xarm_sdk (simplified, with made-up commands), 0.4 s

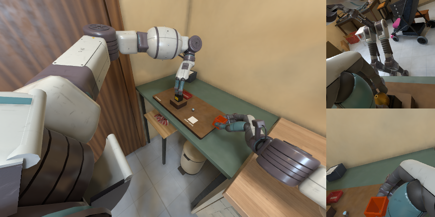R 616 176 93, 1 82 -57, 100 -1 0, 34, tips 21 29 153, 29 83 154, 6 83 154. L 616 470 116, -1 0 -100, 81 59 -1, 20, tips 21 -36 153, 34 -77 154, 9 -77 154. Base. Camera 190 67 478, 45 60 -66, 80 -60 0
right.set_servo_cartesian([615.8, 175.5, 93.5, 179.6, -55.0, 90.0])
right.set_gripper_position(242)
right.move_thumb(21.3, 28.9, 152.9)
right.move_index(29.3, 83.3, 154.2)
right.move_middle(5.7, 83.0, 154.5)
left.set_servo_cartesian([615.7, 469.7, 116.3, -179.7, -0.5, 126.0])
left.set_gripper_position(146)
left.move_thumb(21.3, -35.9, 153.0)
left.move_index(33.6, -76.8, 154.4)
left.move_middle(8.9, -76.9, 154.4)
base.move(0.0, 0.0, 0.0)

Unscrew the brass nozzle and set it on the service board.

right.set_servo_cartesian([615.4, 175.8, 93.9, 179.6, -55.0, 90.0])
right.set_gripper_position(138)
right.move_thumb(24.3, 57.9, 144.9)
right.move_index(29.5, 64.9, 148.8)
right.move_middle(5.8, 72.7, 150.6)
left.set_servo_cartesian([615.5, 470.2, 117.1, -179.9, 0.0, 171.9])
left.set_gripper_position(34)
left.move_thumb(25.0, -63.8, 143.1)
left.move_index(31.5, -63.8, 150.3)
left.move_middle(7.9, -62.6, 148.5)
base.move(-0.2, 0.0, 0.0)
